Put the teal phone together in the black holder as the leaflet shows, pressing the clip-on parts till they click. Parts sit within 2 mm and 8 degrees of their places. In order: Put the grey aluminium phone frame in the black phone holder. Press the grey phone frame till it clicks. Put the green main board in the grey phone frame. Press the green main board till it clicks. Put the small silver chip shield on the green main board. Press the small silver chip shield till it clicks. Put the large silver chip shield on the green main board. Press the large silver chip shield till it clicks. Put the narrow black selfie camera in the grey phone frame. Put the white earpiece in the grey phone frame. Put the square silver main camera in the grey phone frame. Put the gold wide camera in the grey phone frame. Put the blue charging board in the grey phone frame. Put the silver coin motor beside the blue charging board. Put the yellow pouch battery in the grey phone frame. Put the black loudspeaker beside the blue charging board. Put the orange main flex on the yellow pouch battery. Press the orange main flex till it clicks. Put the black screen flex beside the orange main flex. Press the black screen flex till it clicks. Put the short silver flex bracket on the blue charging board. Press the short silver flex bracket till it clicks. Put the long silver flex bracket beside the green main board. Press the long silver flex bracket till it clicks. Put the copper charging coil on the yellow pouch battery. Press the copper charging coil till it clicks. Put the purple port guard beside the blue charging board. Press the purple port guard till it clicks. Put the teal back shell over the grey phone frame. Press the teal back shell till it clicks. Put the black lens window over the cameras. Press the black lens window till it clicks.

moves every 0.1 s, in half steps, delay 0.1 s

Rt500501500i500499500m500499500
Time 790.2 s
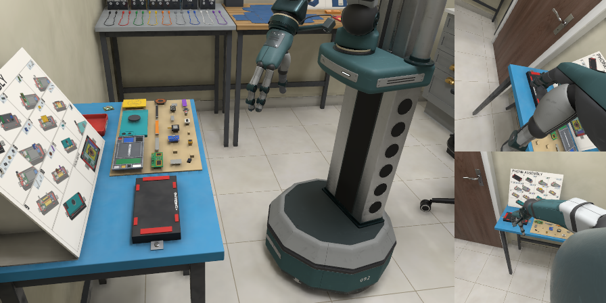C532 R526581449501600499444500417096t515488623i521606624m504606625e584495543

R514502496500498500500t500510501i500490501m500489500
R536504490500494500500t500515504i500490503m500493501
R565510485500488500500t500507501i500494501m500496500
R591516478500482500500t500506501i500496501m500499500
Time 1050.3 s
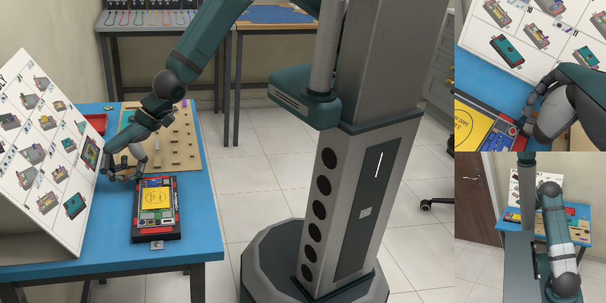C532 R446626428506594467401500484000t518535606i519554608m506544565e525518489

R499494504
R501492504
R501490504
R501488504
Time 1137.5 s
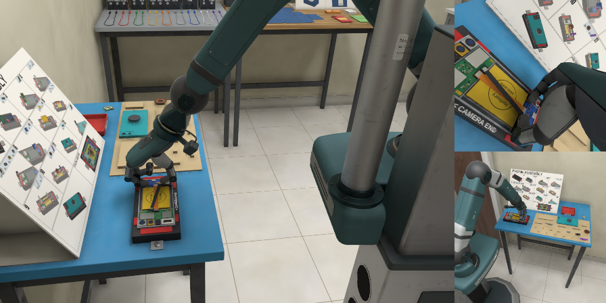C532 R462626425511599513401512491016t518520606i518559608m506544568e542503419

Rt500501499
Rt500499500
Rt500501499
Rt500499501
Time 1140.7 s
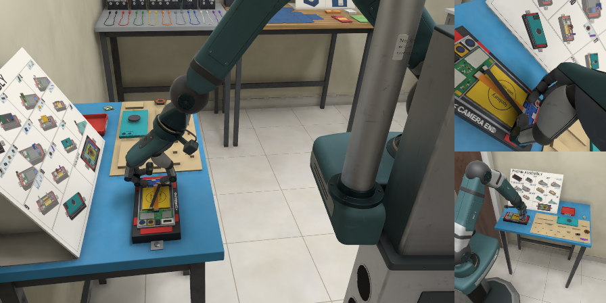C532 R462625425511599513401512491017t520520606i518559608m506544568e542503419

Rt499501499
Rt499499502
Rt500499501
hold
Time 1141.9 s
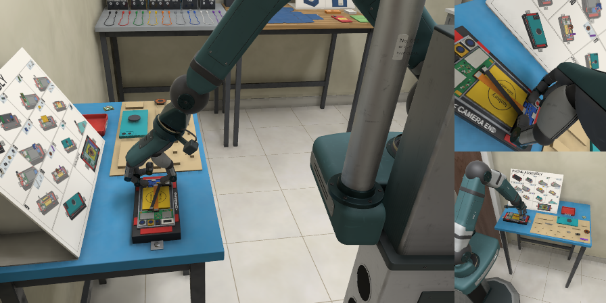C532 R462625425511599513401512491017t518519606i518559608m506544568e542503419

Rt500500499
Rt500501499
Rt500500501
Rt501500500
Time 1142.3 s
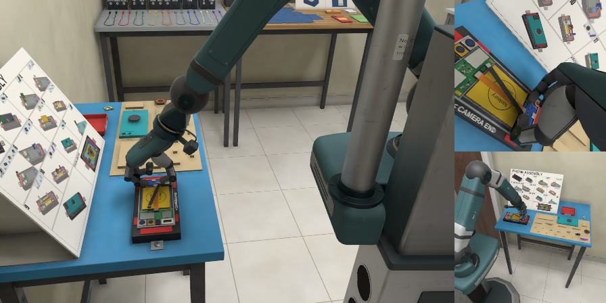C532 R462625425511599513401512491016t519520605i518559608m506544568e542503419

R498498499501500503500
R494496500502500507500
R492496500501500509500
R490498499501500509500
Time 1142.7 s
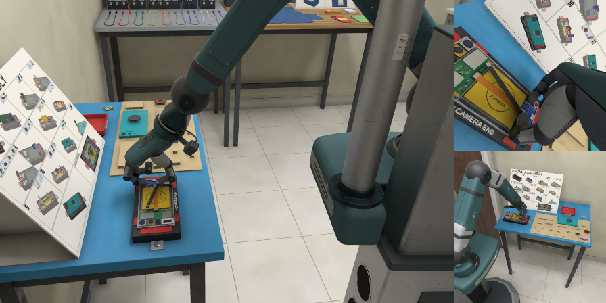C532 R461625425508599514401509491016t520520605i518559608m506544568e542503419

R492500498500500506500
R496504499
R498506499
R500506500
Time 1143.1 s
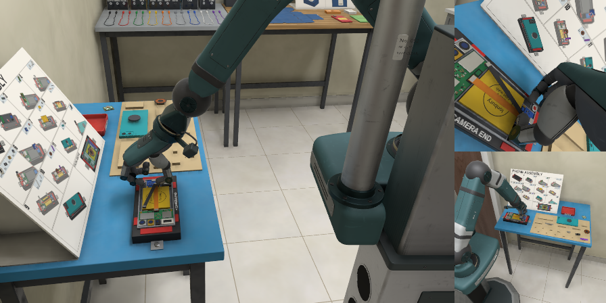C532 R460625425504599514401506491016t520520605i518559608m506544568e542503419

R500504500
R500504500
R500506500
R500508500
hold
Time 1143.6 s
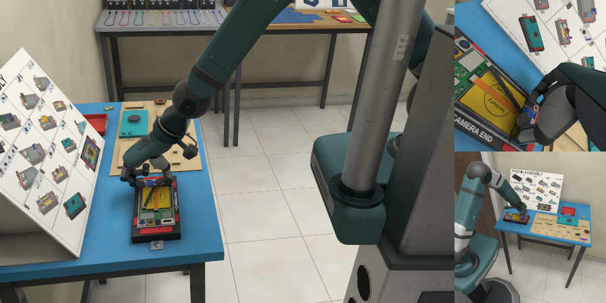C532 R460626425504599514401505491016t520521605i518559608m506544568e541504419

hold
Rt501499500
hold
hold
hold
Rt502499500
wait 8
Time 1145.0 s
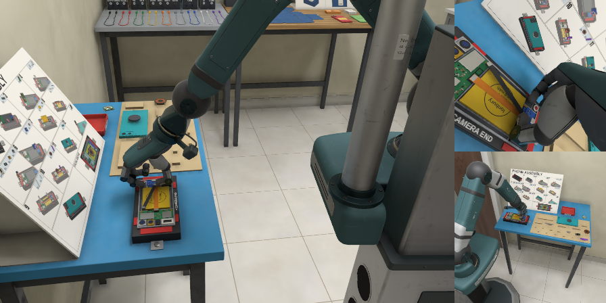C532 R460626425504599514401506491016t520521605i518559608m506544568e541504419

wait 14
Rt502500500
hold
hold
Rt502499501
Rt502499500
R502508501t503499501
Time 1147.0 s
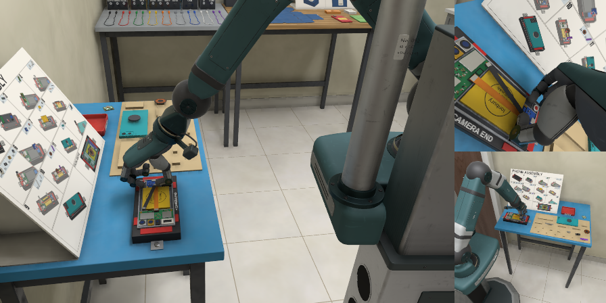C532 R460626425504599514401506491016t520521605i518559608m506544568e541504419

R504508501t502500500
R506508502
R506508502
R506506502t501499500
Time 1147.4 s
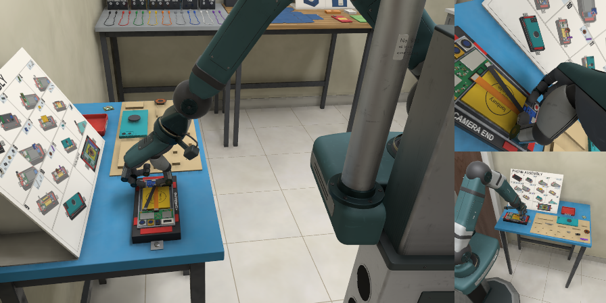C532 R460626425504599514401505491014t520522605i518559608m506544568e541503419

R506506502t501499500
Rt500499500
Rt501498501
Rt500498501
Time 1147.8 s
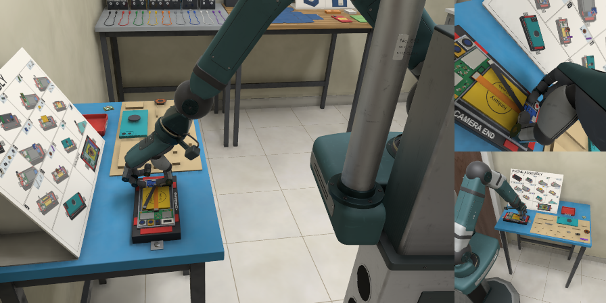C532 R461626425504599514401505491013t520523604i518559608m506544568e541503419

Rt501498501
Rt500498501
hold
hold
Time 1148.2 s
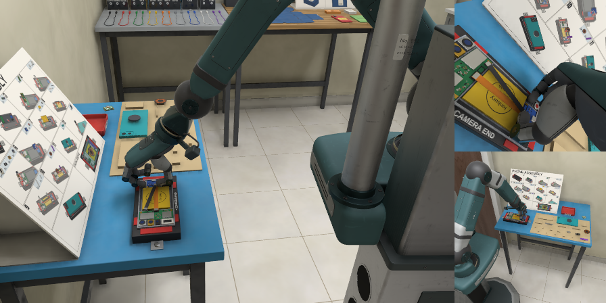C532 R461626425504599514401505491013t520523605i518559608m506544568e541503419

Rt499498501
Rt498498501
hold
Rt497498501
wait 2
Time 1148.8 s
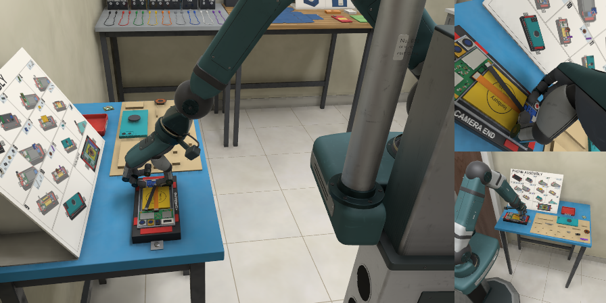C532 R461626425504599514401505491013t519523605i518559608m506544568e541503419

Rt498498501
hold
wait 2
Rt497498501
hold
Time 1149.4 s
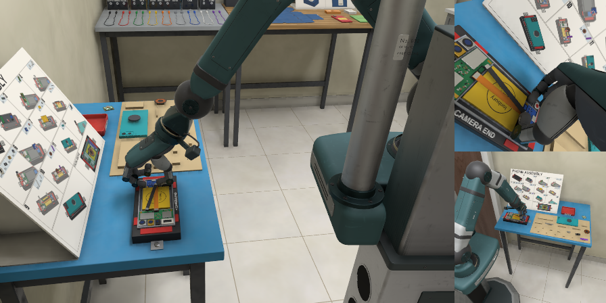C532 R461626425504599514401505491014t518523605i518559608m506544568e541503419

hold
hold
hold
hold
Rt499498501
hold
hold
Rt500498501
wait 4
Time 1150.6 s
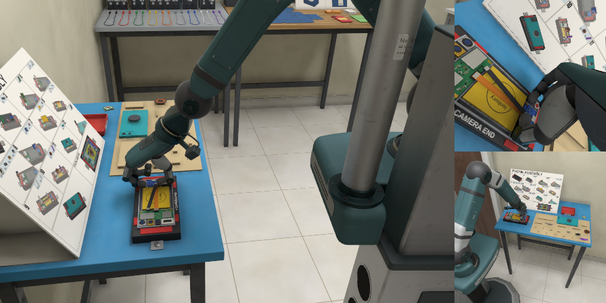C532 R461626425504599514401505491014t517522605i518559608m506544568e541503419

hold
Rt500498501
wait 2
Rt501498501
R500506500t500493501i499507500m500500502
R496504499m500499503
R492504500i499506500m500500505
R492506500t501496500
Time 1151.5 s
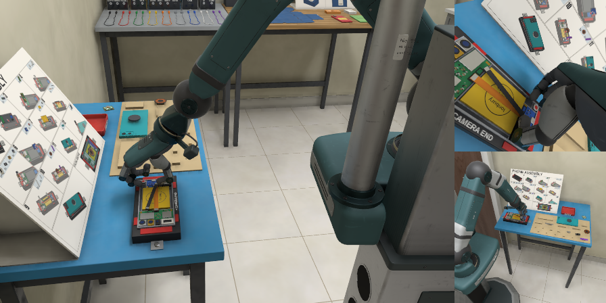C532 R460626425504599514401505491020t516519606i517565608m506543571e541503419

R494506500t502497500
Rt503498499m500500501
R496508499
Rt503498499m500500501
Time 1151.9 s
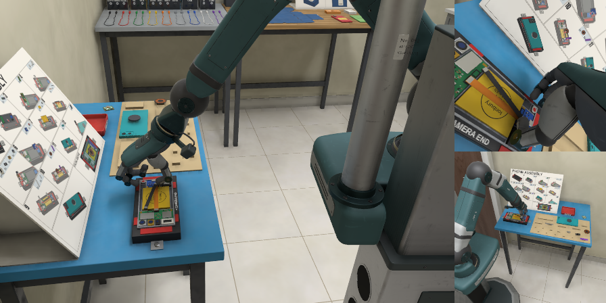C532 R459626425504599514401506491023t518517606i517567608m506544574e541504419

Rt503498499
Rt503498499
hold
Rt503498499
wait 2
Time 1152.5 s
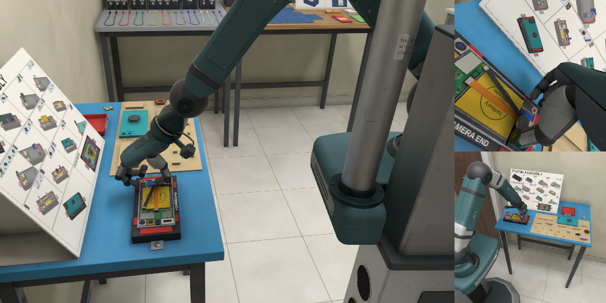C532 R458626425504599514401506491023t519517606i517567608m506544574e540504419

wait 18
Rt503498499
hold
hold
hold
hold
hold
hold
hold
R498502499t500497501i500502500
R496498499t498501500i500500499m500500499
Rt498507499i501496498m500500497
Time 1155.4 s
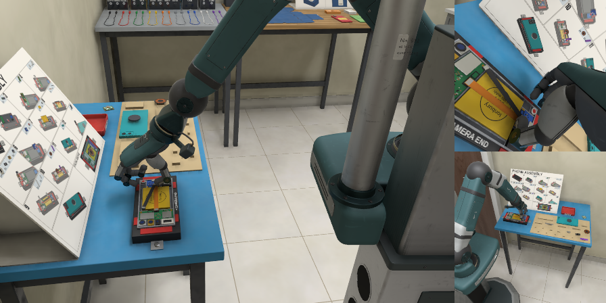C532 R458625425504599514401506491024t519516607i517568608m506544574e540504419

Rt498512497i501492496
R500500500t500513497i502491496m500500497
Rt500501501i499506502m500500502
hold
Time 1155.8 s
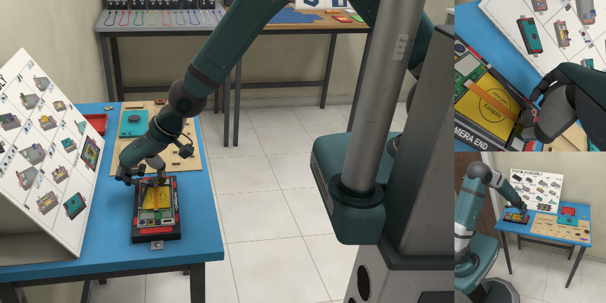C532 R458625425504599514401505491008t517529604i519560604m507544571e540504419

Rt500494502
Rt500496501
Rt500497501m500500501
hold
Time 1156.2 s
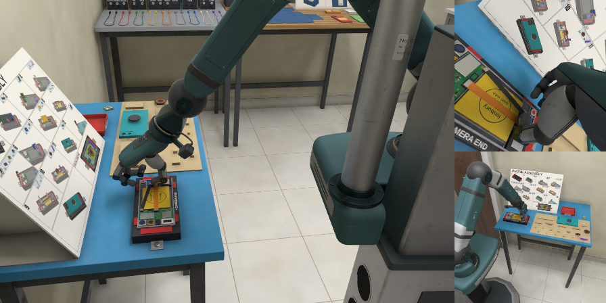C532 R458625425504599514401505491018t517523607i517570608m506544574e540504419

hold
hold
R500496500t499500500
R500494500t499501500
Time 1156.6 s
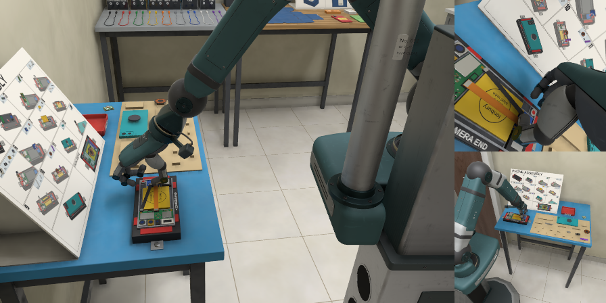C532 R458625425504599514401505491019t517522607i517570608m506544574e540504419

R502492501
R500490500t499495500i499507500
R498492499t496484508i498515509
R496496499t495482509
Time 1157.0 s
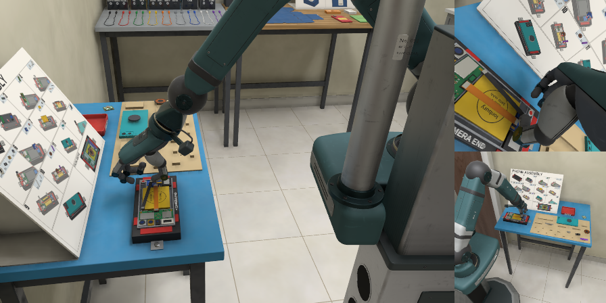C532 R458623425504599514401505491024t516520608i516574608m506544574e541503418

R494500500t496484508
R494500500t500496502
R494498500t502503500
R494496498t503506499
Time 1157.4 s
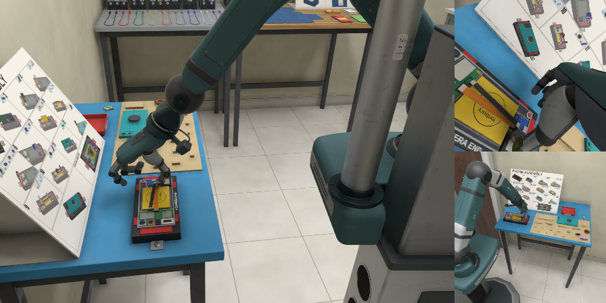C532 R456623425504599514401505491045t513504617i515585616m506544574e541503418

R494494498
R492490500500500500500
R490488499
R492488500
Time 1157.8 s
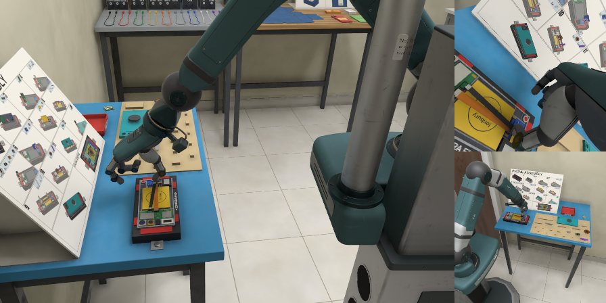C532 R455622424504599514401506491040t515509616i515585616m506544574e541503418

R496492501
hold
R500500500
hold
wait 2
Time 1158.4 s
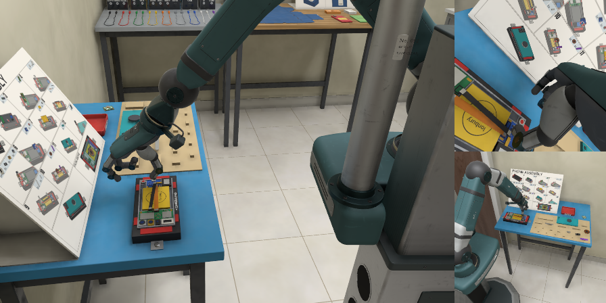C532 R454620424504599514401505491040t515509616i515585616m506544574e541503418

hold
hold
R501500498
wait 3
B504500500
B517500500
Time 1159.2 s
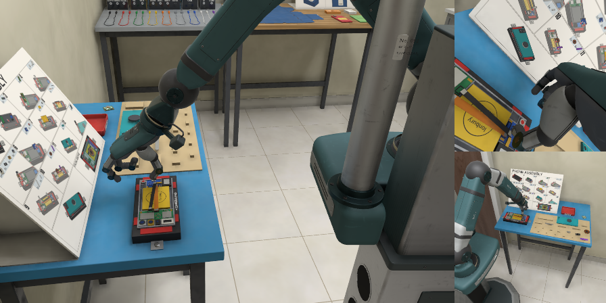C532 R454621424504599513401505491040t515509616i515585616m506544574e541503418

B533500501
R500502506 B544500501
B545500501
B538500501
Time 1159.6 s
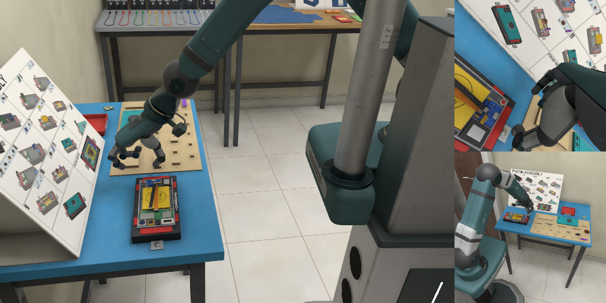C532 R453621439504599513401505490040t515509616i515585616m506544574e541503430

B522500500
hold
hold
hold
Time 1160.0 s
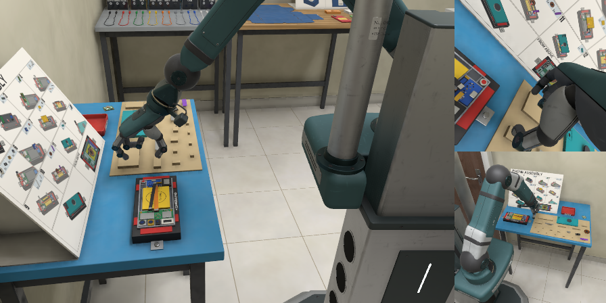C532 R453621446504599513401505490040t515509616i515585616m506544574e540503440

hold
hold
hold
R507500483498500499500t500503495i501494492
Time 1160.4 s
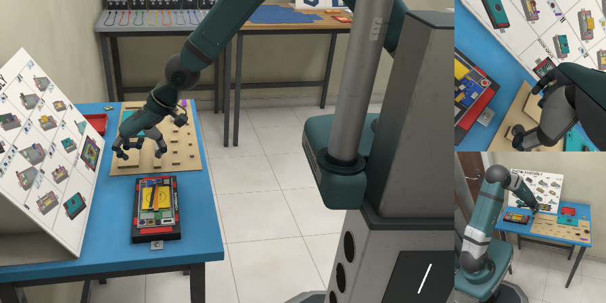C532 R453621446504599513401505490040t515509616i515585616m506544574e540503440

R512500468494500498500t502512491i502488491
R517498453492502498500i502489493
R520500443492502498500t501509495i501490498
R525500434491500495500t500507498i501488500
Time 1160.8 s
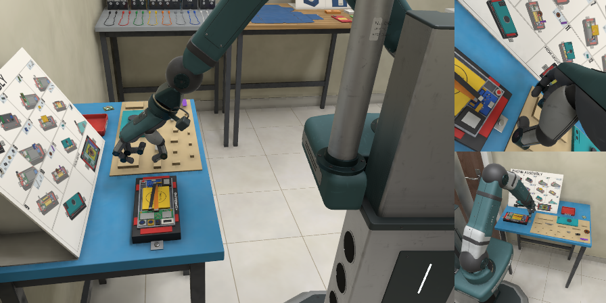C532 R456621439505599510401506491023t517520608i517573608m506544574e541502438

R525500426491500495500t501509499i500495500
R524498428491500495500t501507500i501495500
R521500438491500495500t501505500i500499499
R514500462t500500498i501493497m500500499
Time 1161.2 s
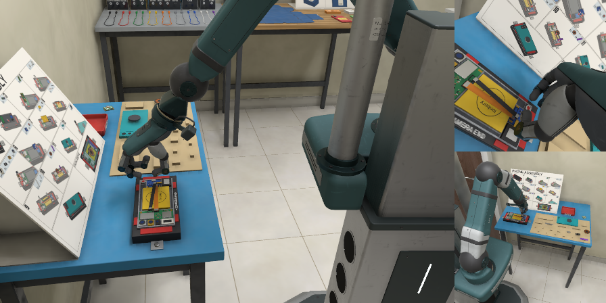C532 R461621424509600503401509491010t517529607i518564608m506544574e543501433

R505500485t500499500i500498500m499500500
Rt500501500
R501500496t500505499i500496499m500500499
R507504483498500499500t501513494i502488493m500500497
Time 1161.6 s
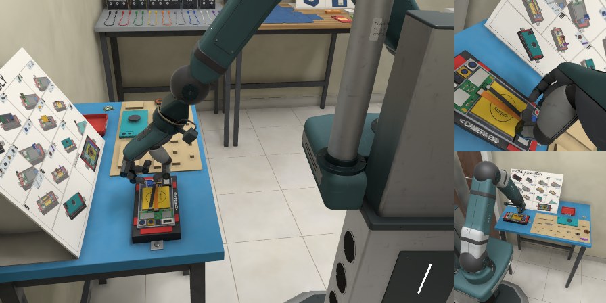C532 R462621421509600502401509491007t518530606i518561608m506543574e544500431

R511506472496502499500t500501501i500501501m500500501
R511510472496502499500t500497502m500500502
R508512481497502497500
R505508491
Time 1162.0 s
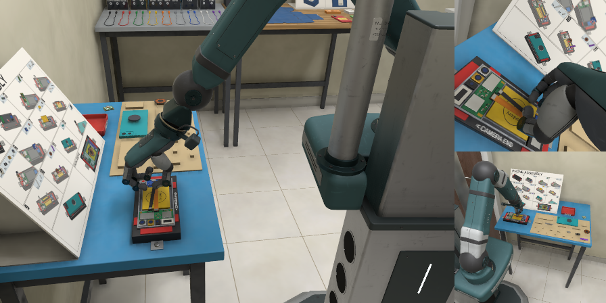C532 R464622416510599499401510491003t518534606i518560608m506543574e544500429

R503504497500500500500i500501500
hold
hold
R501506498
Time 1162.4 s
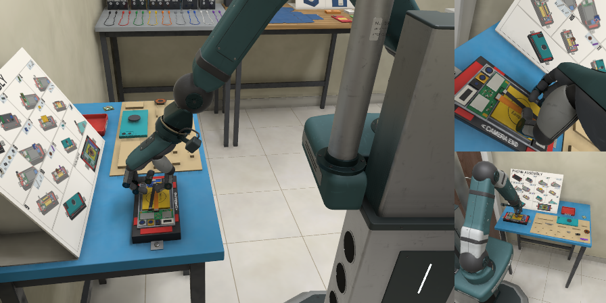C532 R464623415511599499401511491005t518532606i518562608m506543574e543501429

R501512498
R501512498
R500508500499500502500
hold
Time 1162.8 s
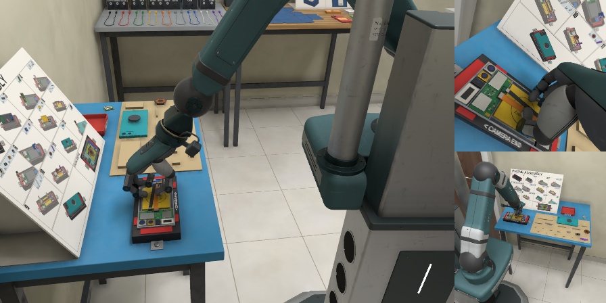C532 R464625415511599499401511491005t518532606i518562608m506543574e542502429

hold
R500500500
hold
Rt500505500i500495500
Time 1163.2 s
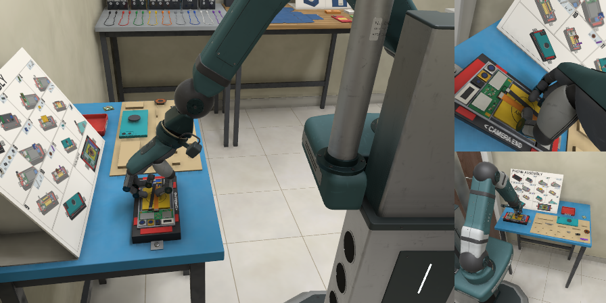C532 R464626415510599499401510491005t518532606i518562608m506543574e542502429

hold
Ri500495500
Ri501495500
Ri501495500
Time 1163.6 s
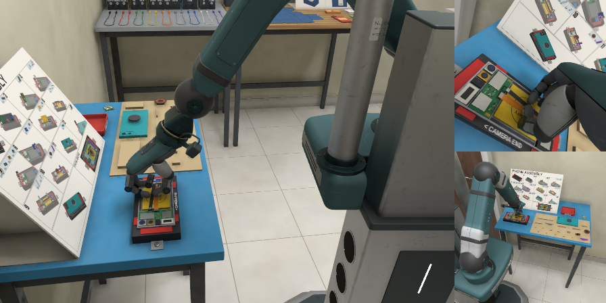C532 R464626415510599499401510491000t518537606i518557608m506543574e542502429

Rt500501500i501495499
Rt500499500i500499499
Rt500500499i500499499m500500497
Rt500502499i500498499
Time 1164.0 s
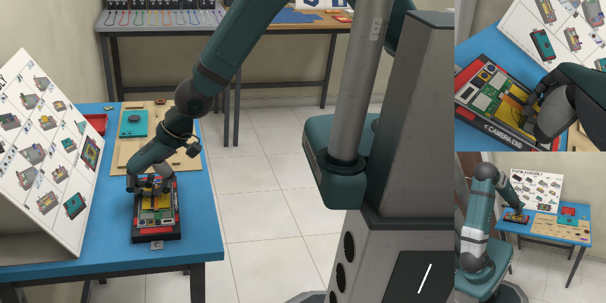C532 R464626415510599499401510491000t518536607i519553608m506543574e542502429

Ri500497499m500500497
Rm500500497
Rm500500497
hold
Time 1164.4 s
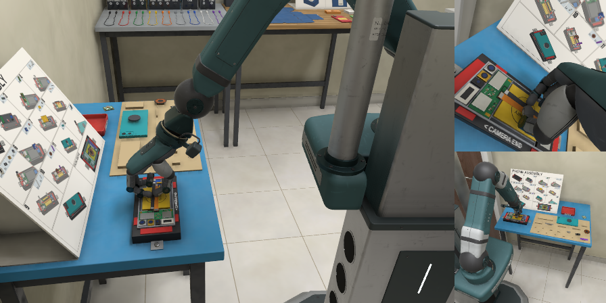C532 R464626415510599499401510491000t518536607i519553608m506544570e542502429

hold
hold
R500498500
hold
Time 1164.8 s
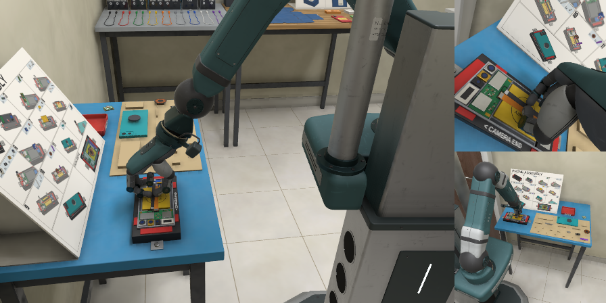C532 R464626415510599499401510491000t518536607i519553608m506543569e542502429

R500496500
R497496497502498501500
R493498496501496503500
R494500494501494503500
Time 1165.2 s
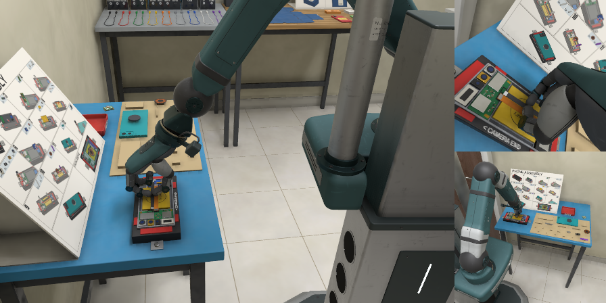C532 R463625415510600499401510490000t517536607i519552608m506543569e542502429

R495500494502494501500
R497500495
hold
hold
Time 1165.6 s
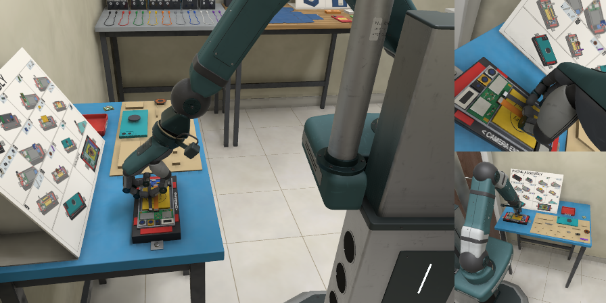C532 R462625414509600501401509488000t517536607i519552608m506543569e542502428

hold
hold
hold
hold
